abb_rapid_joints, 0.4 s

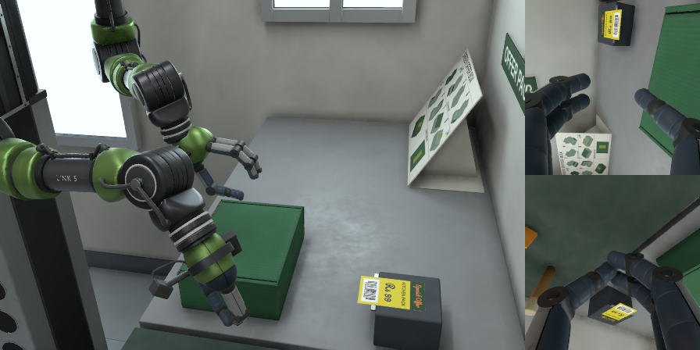R joints 9 -12 111 -14 -58 -137, 469 -277 179, 18 18 -97, -72 69 0, 0, tips 0 -5 144, 12 3 146, -12 4 146. L joints -50 -17 118 -13 -89 47, 408 9 238, 84 -3 -54, -54 2 -84, 45, tips 0 32 146, 12 -31 147, -12 -31 147. Torso joints 816. Base. Camera 677 -841 724, -23 85 -47, 97 24 -5
T_ROB_R: MoveAbsJ [9.2,-12.5,110.7,-13.9,-57.8,-136.9], vmax, fine, tool0;
T_ROB_R: g_MoveTo 0.0;
T_ROB_R: Set_thumb [0.0,-4.7,144.1];
T_ROB_R: Set_index [11.5,3.4,146.5];
T_ROB_R: Set_middle [-11.5,4.2,146.1];
T_ROB_L: MoveAbsJ [-49.7,-16.8,118.1,-12.9,-89.1,46.7], vmax, fine, tool0;
T_ROB_L: g_MoveTo 45.2;
T_ROB_L: Set_thumb [0.0,31.7,145.6];
T_ROB_L: Set_index [11.5,-30.5,146.8];
T_ROB_L: Set_middle [-11.5,-30.7,146.6];
Set_torso [815.8];
Set_base [0.0,0.0,0.0];

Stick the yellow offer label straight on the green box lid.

T_ROB_R: MoveAbsJ [6.6,-15.6,113.1,-15.9,-57.8,-133.8], vmax, fine, tool0;
T_ROB_R: Set_thumb [0.0,-3.0,144.2];
T_ROB_R: Set_index [11.5,2.2,146.0];
T_ROB_R: Set_middle [-11.5,3.5,146.0];
T_ROB_L: MoveAbsJ [-42.8,-3.4,96.2,-12.5,-79.6,43.1], vmax, fine, tool0;
T_ROB_L: g_MoveTo 45.5;
T_ROB_L: Set_thumb [0.0,31.9,145.6];
T_ROB_L: Set_index [11.5,-30.5,147.0];
T_ROB_L: Set_middle [-11.5,-31.0,146.6];
Set_base [-0.1,0.1,0.0];
